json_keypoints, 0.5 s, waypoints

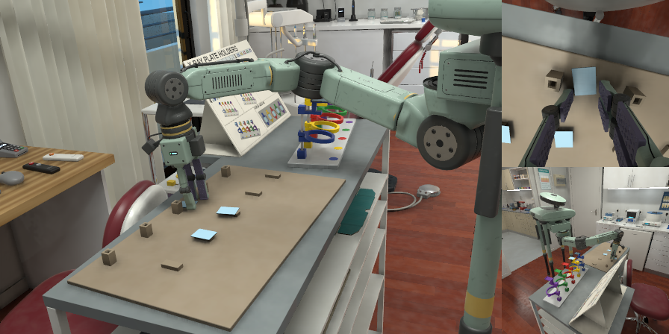R 652 319 28, -7 -8 -99, 52 -86 3, 38. Base. Camera -137 894 468, 67 -64 -37, -71 -70 -7
{"arm": {"points": [661.1, 328.9, 146.9, 637.3, 343.8, 26.7, 667.4, 294.1, 28.6]}, "base": [0.0, 0.0, 0.000]}

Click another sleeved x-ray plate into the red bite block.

{"arm": {"points": [660.3, 329.2, 149.1, 635.7, 342.9, 28.8, 668.1, 293.7, 31.0]}, "base": [0.1, 0.1, 0.000]}
